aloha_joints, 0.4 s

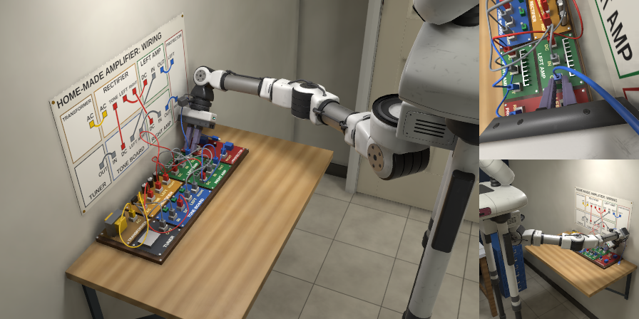R joints 45 80 -84 40 116 -90 -96, 870 -159 54, 0 59 -80, 100 0 0, 13. Torso joints 680. Base. Camera 150 935 959, 36 -72 -59, -90 -43 -3
[0.785, 1.403, -1.474, 0.700, 2.022, -1.570, -1.680, 0.12, 0.680, 0.000, 0.000, 0.000]

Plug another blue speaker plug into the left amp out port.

[0.774, 1.392, -1.480, 0.683, 2.012, -1.565, -1.691, 0.00, 0.679, 0.000, 0.000, 0.000]
